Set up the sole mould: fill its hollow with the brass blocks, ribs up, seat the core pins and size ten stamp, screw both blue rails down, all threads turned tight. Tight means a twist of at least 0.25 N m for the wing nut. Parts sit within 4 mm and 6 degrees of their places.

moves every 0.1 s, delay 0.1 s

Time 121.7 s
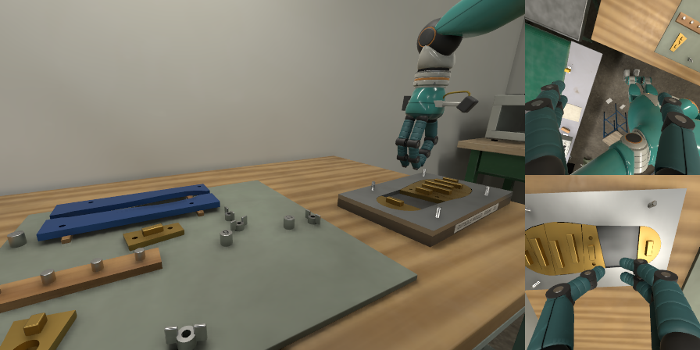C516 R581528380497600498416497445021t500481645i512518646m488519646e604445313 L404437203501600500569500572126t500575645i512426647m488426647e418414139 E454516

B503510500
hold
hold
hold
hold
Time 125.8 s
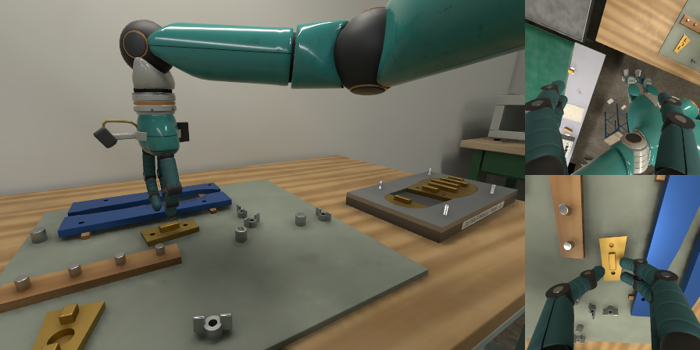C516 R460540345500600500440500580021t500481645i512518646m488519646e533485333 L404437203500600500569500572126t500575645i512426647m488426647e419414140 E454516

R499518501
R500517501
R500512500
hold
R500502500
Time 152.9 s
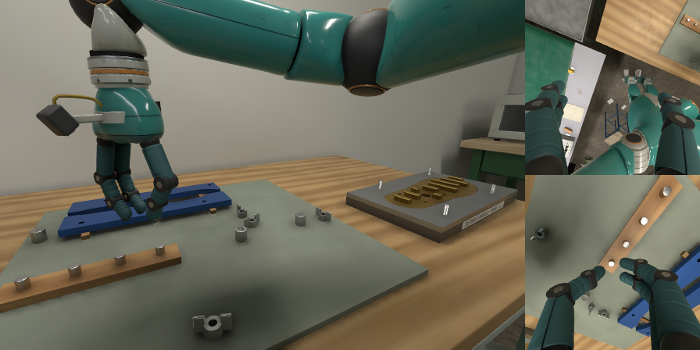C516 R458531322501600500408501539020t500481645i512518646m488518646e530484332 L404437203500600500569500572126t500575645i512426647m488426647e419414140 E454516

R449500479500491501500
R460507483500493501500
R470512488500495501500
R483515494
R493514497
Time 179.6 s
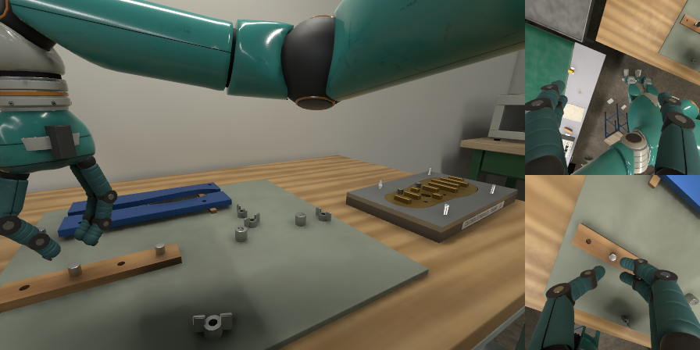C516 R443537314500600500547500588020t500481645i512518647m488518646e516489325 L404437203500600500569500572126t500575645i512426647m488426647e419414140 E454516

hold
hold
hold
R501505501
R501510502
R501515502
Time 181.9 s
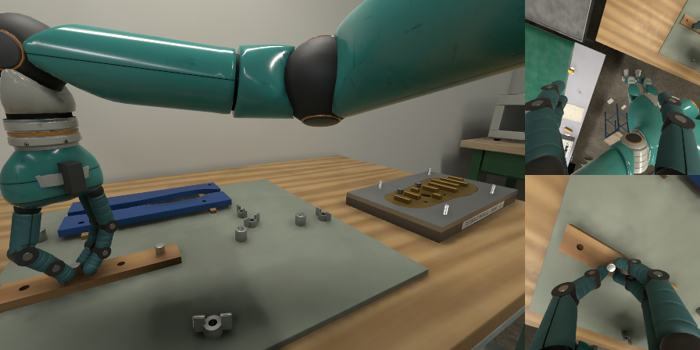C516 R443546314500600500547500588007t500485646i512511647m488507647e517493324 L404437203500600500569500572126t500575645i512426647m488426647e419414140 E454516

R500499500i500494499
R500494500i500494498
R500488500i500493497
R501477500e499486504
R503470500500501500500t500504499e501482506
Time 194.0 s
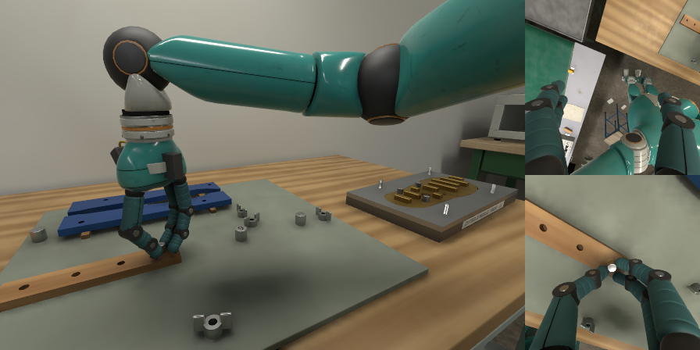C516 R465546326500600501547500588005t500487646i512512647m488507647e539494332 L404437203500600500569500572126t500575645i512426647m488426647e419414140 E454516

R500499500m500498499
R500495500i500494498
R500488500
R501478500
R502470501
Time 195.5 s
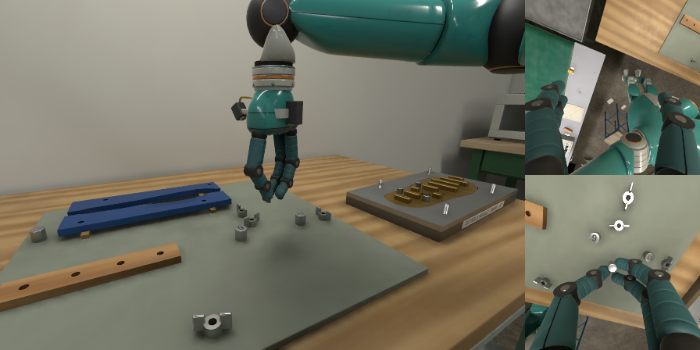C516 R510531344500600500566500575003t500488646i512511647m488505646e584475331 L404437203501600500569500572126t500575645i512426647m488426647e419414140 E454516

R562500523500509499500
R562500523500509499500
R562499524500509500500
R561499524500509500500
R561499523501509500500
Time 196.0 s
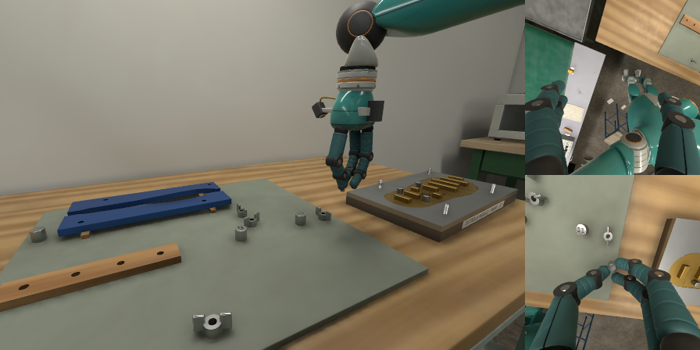C516 R540531355500600500577500564003t500488646i512511647m488505646e601455320 L404437203501600500569500572126t500575645i512426647m488426647e419414140 E454516

R562499523501509500500
R562498523500509499500
R562499523500509499500
R562500523500509500500
R562500522500508500500
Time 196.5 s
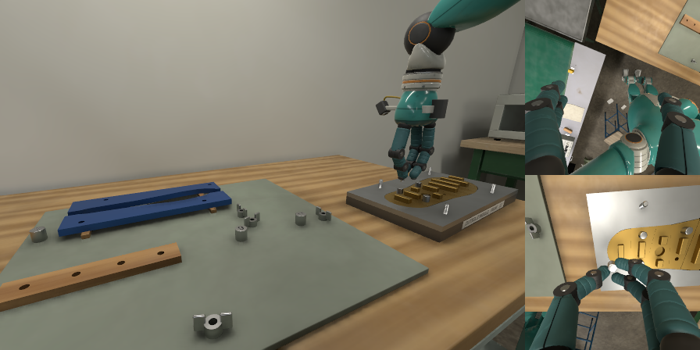C516 R573530368500600500586500550003t500488646i512511647m488505646e602436310 L404437203501600500569500572126t500575645i512426647m488426647e419414140 E454516

R557500520500508499500
R550501518500507499500
R539508515501505499500
R529514511501504499500
R517517505
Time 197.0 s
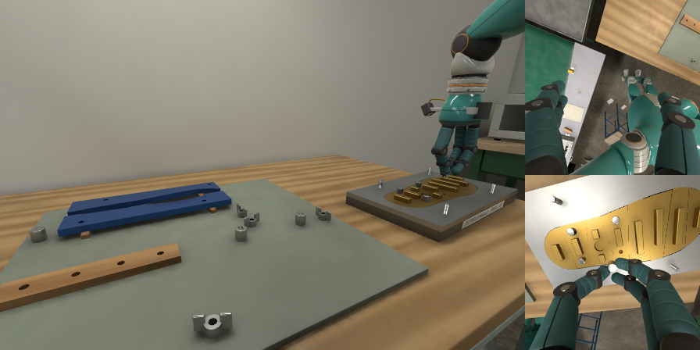C516 R600534378500600500592500538003t500488646i512511647m488505646e604441312 L404437203500600500569500572126t500575645i512426647m488426647e419414140 E454516

R507516502500501500500
hold
R500503500
hold
hold
hold
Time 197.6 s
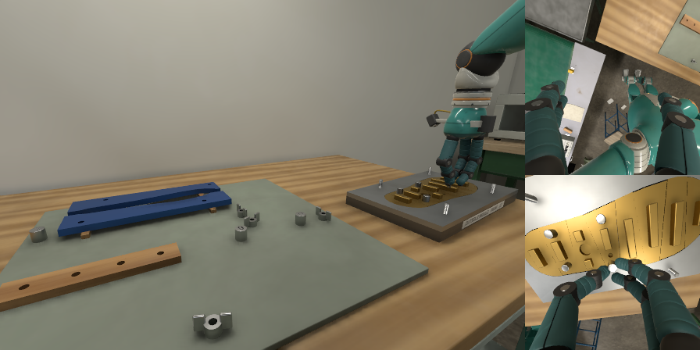C516 R602538379500600500593500538003t500488646i512511647m488505646e605444313 L404437203500600500569500572126t500575645i512426647m488426647e419414140 E454516

R498503502
R497506504
R497508504
R497508504
R498506502
R500504499
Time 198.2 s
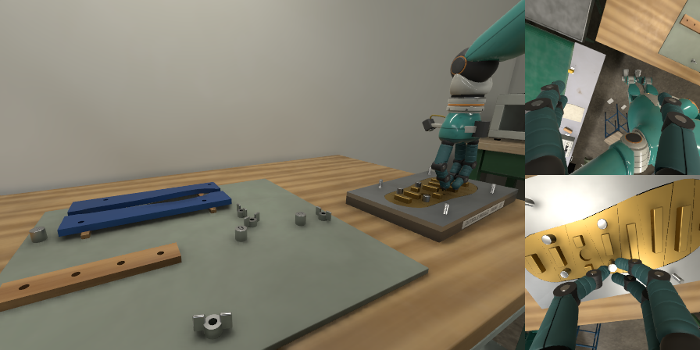C516 R600541380500600500593500538003t500488646i512511647m488505646e605447314 L404437203500600500569500572126t500575645i512426647m488426647e419414140 E454516

R501504498
R501503498
R500503499
R500503500
Ri500495499
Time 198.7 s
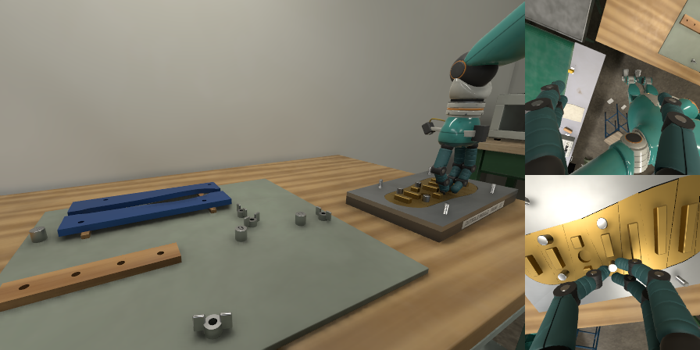C516 R601543380500600500593500538003t500488645i512512647m488505646e605448315 L404437203500600500569500572126t500575645i512426647m488426647e419414140 E454516

hold
hold
hold
R500501500
hold
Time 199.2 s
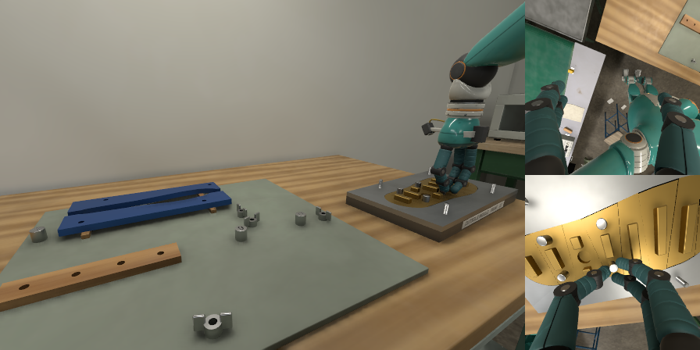C516 R601543380500600500593500538003t500489645i512513648m488505646e605448315 L404437203500600500569500572126t500575645i512426647m488426647e419414140 E454516

R501501500
R501501501
R500501501i500493497
R498501501
R497500500
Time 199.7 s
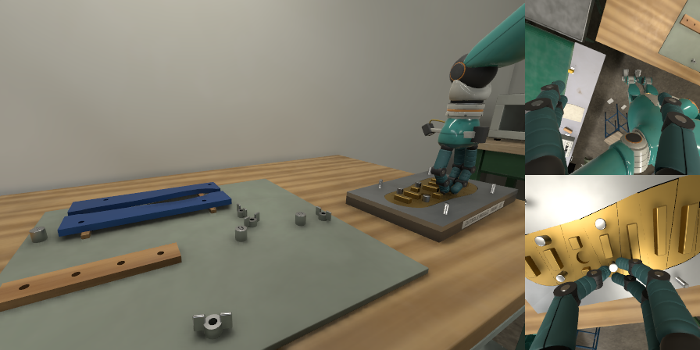C516 R601543380500600500593500538003t500489645i512512648m488505646e605448315 L404437203500600500569500572126t500575645i512426647m488426647e419414140 E454516

R498500499
R499500498
R500500498
R501500498
R502500499
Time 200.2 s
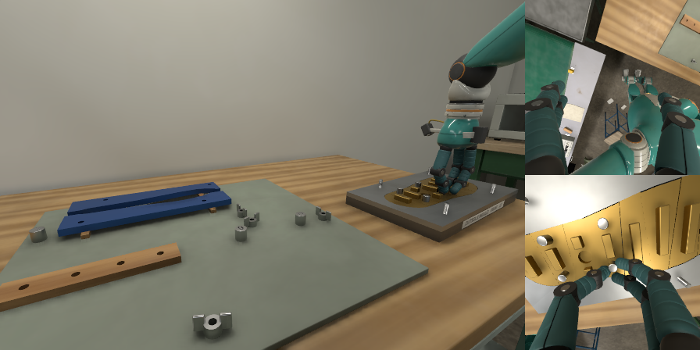C516 R600543380500600500593500538003t500489645i512512647m488505646e605447314 L404437203500600500569500572126t500575645i512426647m488426647e419414140 E454516

R502500500
R501500501
R501500502
R500500501
R499500500
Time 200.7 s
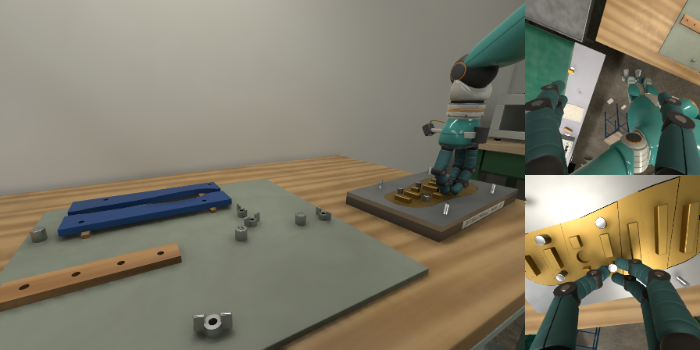C516 R601543380500600500593500538003t500489645i512512647m488505646e605448315 L404437203500600500569500572126t500575645i512426647m488426647e419414140 E454516

hold
hold
hold
R499502500
R500503500
hold
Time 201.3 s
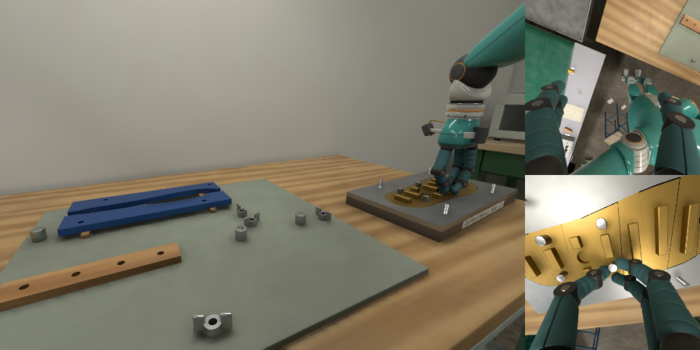C516 R601543380500600500593500538003t500489645i512512647m488505646e605448315 L404437203500600500569500572126t500575645i512426647m488426647e419414140 E454516

R500501500
hold
hold
hold
Rt500502499i500497499
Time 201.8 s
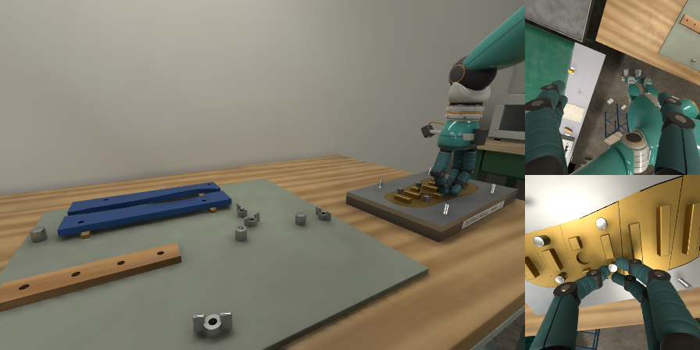C516 R601544380500600500593500538003t500489645i512512647m488505646e605449315 L404437203500600500569500572126t500575645i512426647m488426647e419414140 E454516

Rt500499500i500499500
Rt500498500i500502500m500502500
Rt500497500i500503500m500503500
Rt500497500i500504500m500505500
Rt500494500i500506500m500510501
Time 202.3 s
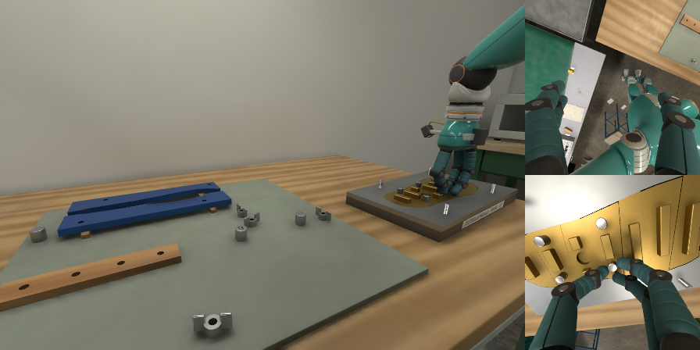C516 R601544380500600500593500538009t500485645i512514647m488508646e605448315 L404437203500600500569500572126t500575645i512426647m488426647e419414140 E454516

Ri500504500m500509501
Rm500507501
hold
Rm500502500
R500496500
R500490500
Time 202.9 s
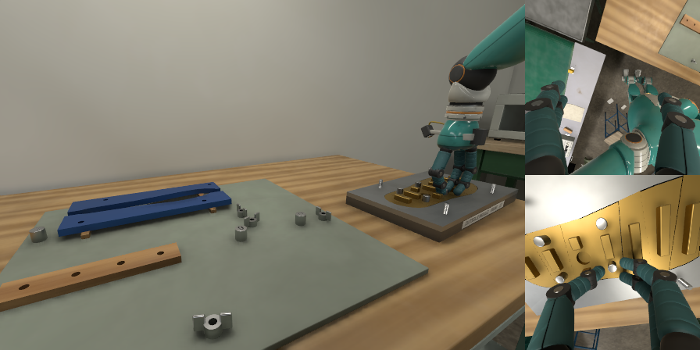C516 R601544380500600500593500538020t500481646i512518647m488517647e605448315 L404437203500600500569500572126t500575645i512426647m488426647e419414140 E454516

R500479500
R500469500
R500467500
R500475499
R500486500
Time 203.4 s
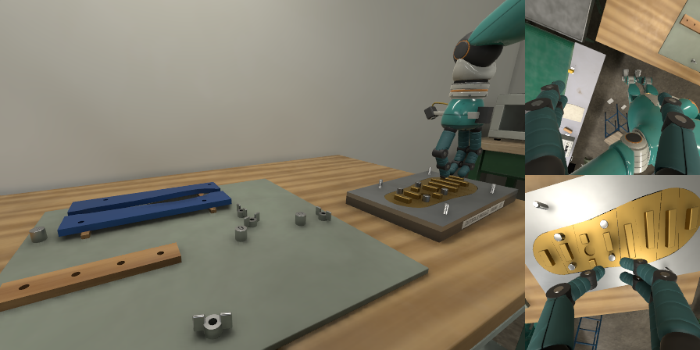C516 R601532380500600500593500538021t500480646i512518647m488518647e604442312 L404437203500600500569500572126t500575645i512426647m488426647e419414140 E454516

R500494501
hold
R500500500
hold
B500500503
B500500513
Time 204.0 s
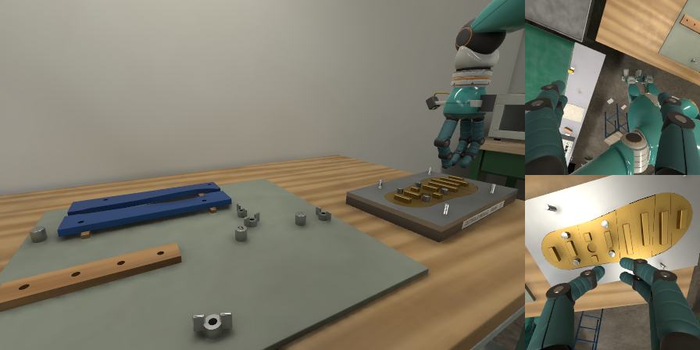C516 R601528380500600500593500538021t500480646i512518647m488518647e604440311 L404437203500600500569500572126t500575645i512426647m488426647e419414140 E454516

B500500528
B500499542
B501499554
B501499563
B501500570
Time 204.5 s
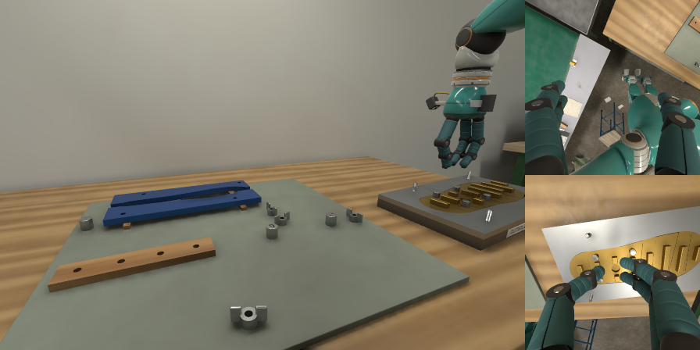C516 R601528380500600500593500538021t500480646i512518647m488518647e604440311 L404437203500600500569500572126t500575645i512426647m488426647e419414140 E454516

B500500573
B500499573
B501499570
B501499564
B501500555
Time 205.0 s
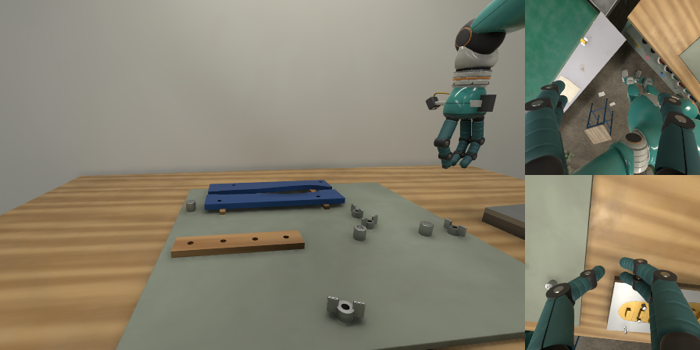C516 R601528380500600500593500538021t500480646i512518647m488518647e604440311 L404437203500600500569499572126t500575645i512426647m488426647e419414140 E454516

B500500544
B500500530
B500500516
hold
hold
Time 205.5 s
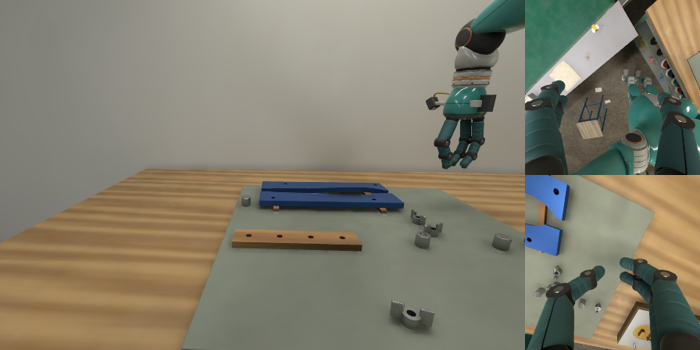C516 R601528380500600500593500538021t500480646i512518647m488518647e604440311 L404437203500600500569499572126t500575645i512426647m488426647e419414140 E454516

hold
hold
R499500500m500501500
R494500500500497500500t500498500i500502499m500502500
R486501500500492500500
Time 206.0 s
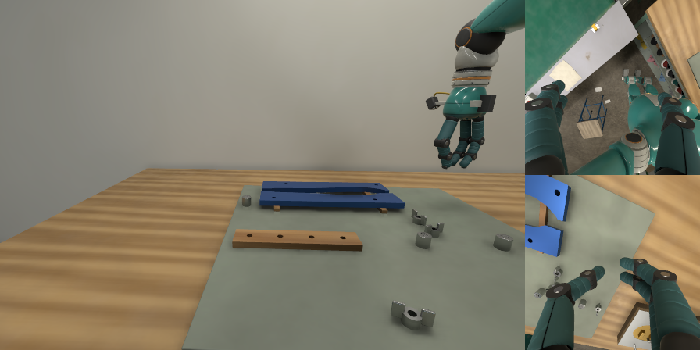C516 R600528380500600500592500539022t500480646i512519647m488519647e604440311 L404437203500600500569500572126t500575645i512426647m488426647e419414140 E454516

R472501500500485500500t500499500
R459501499500478500500
R448501499499472500500
R440502500499468500500
R437502500500467500500
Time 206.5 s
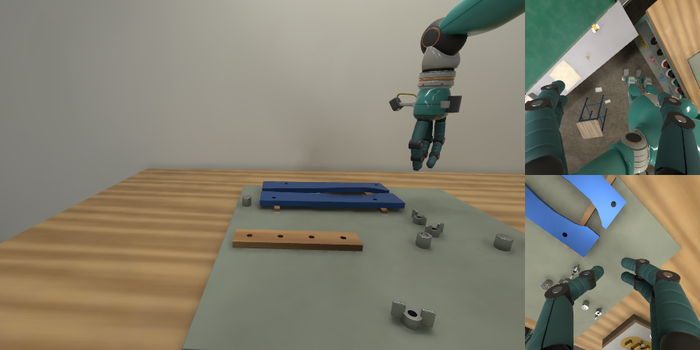C516 R580529380500600500572500570024t500479646i512520646m488520647e604442313 L404437203500600500569500572126t500575645i512426647m488426647e419414140 E454516

R437502499500467500500
R437502499500466500500
R437502499500466500500
R437502499500466500500
R437502499499467500500
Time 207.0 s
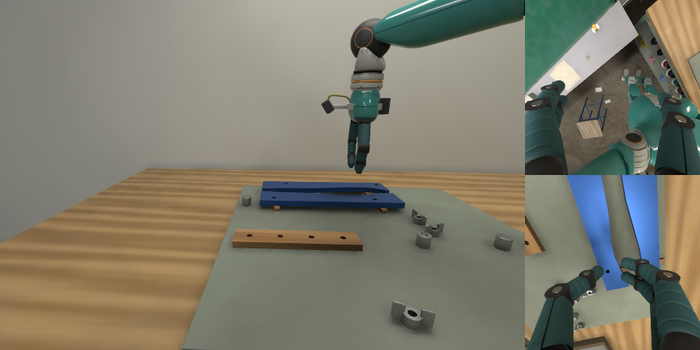C516 R547529379500600500516499599024t500479646i512520646m488520647e598460323 L404437203500600500569500572126t500575645i512426647m488426647e419414140 E454516

R437502499499467500500
R437502499500466500500e455522519
R437502499500466500500
R438501499500467500500
R444502499500470500500
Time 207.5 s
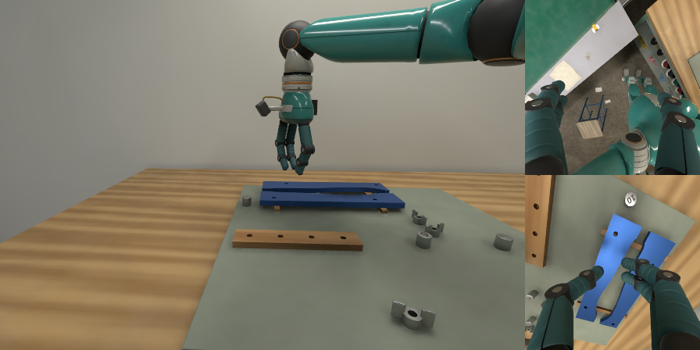C516 R513530378500600500455500589024t500479646i512520646m488520647e576476334 L404437203500600500569500572126t500575645i512426647m488426647e419414140 E454516

R452503500500474500500
R462509500500480500500
R472515499501485500500
R485517500501491501500
R494515500
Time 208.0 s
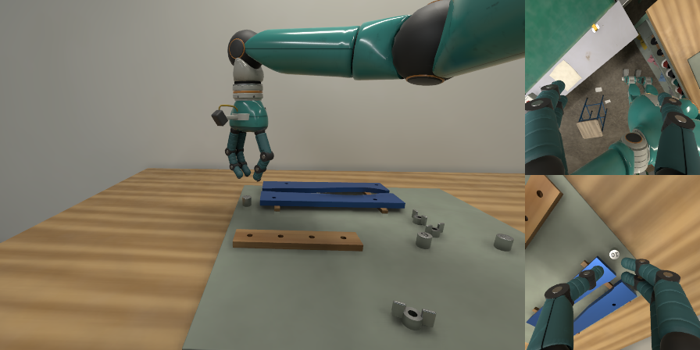C516 R491535378500600500424500565024t500479646i512520646m488520647e554481336 L404437203500600500569500572126t500575645i512426647m488426647e419414140 E454516

R500509500500499500500
R500503500
hold
hold
hold
R500505499
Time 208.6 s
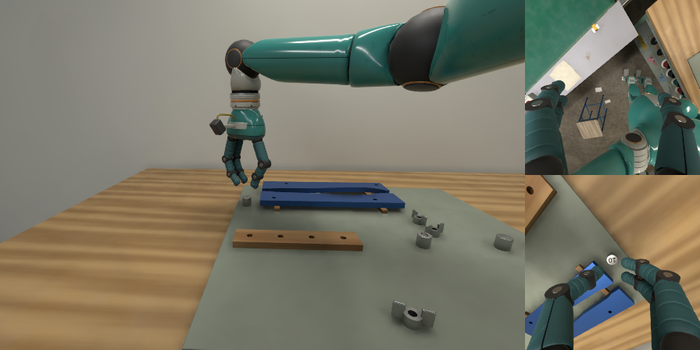C516 R491538378500600500423500563024t500479646i512520646m488520647e553483336 L404437203500600500569500572126t500575645i512426647m488426647e419414140 E454516

R500510499
R500516499500499500500
R500518499
R500516499
R500511500
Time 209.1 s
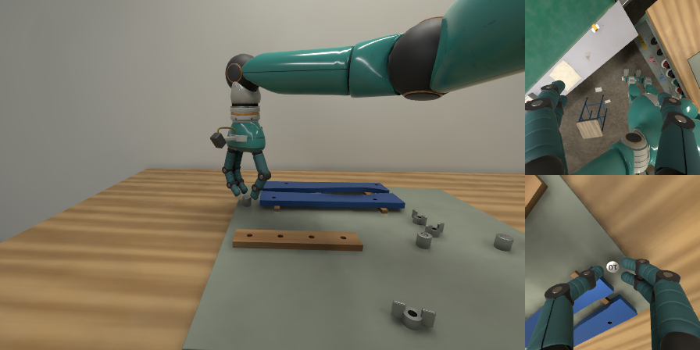C516 R491545377500600500422500563024t500479646i512520646m488520647e553486335 L404437203500600500569500572126t500575645i512426647m488426647e419414140 E454516

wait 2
R500500500
hold
Rt500504500i500497500m500496500
Rt500505500i500496500m500495500
Rt500505500m500495500
Rt500504500i500496500m500496500
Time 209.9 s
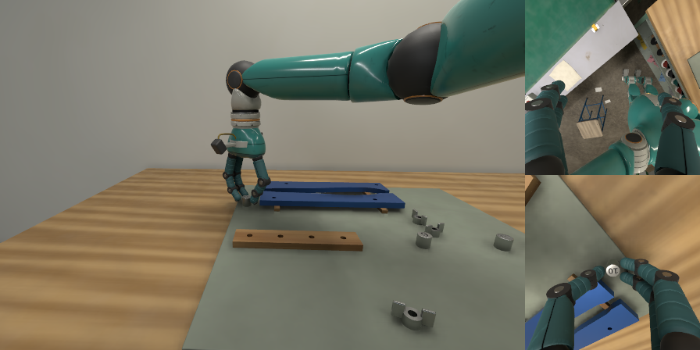C516 R491547377500600500422500563019t500482646i512518646m488517647e553487335 L404437203500600500569500572126t500575645i512426647m488426647e419414140 E454516

Rt500502499i500499500m500498499
Rt500508497i500494499m500494498
R500499500t500513494i500491496m500490496
R500492500i500490497
R500482500t500511496
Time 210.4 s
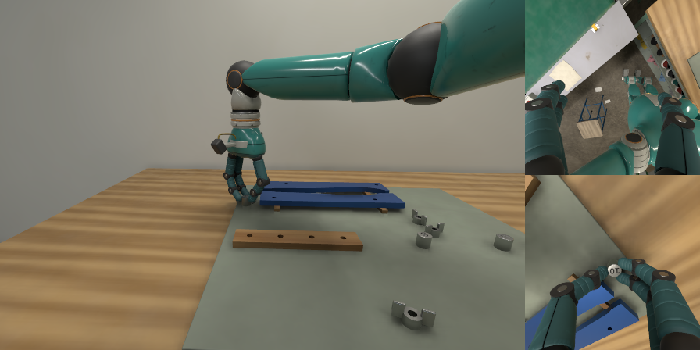C516 R491547377500600500422500563010t500487645i512516646m488512646e553487335 L404437203500600500569500572126t500575645i512426647m488426647e419414140 E454516

R500469500t500510497i500491497m500493498
R500460500t500509497
R500464499t500508497m500494498
R500477499t500507497i500494497m500496498e500486502
R500489500t500505498i500495498m500497499
